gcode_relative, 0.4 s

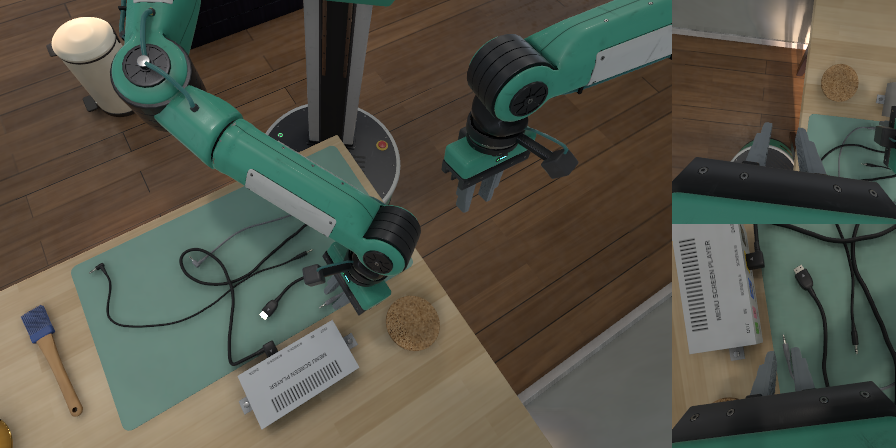R 673 63 47, 19 -29 -94, -80 -60 1, 20. L 529 262 191, 21 18 -96, 53 -85 -4, 32. Camera 808 50 706, -38 0 -93, -9 100 4

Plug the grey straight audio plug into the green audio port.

T1 G91 G1 X0.0 Y0.3 Z-3.4
T2 G91 G1 X-0.2 Y0.4 Z0.1
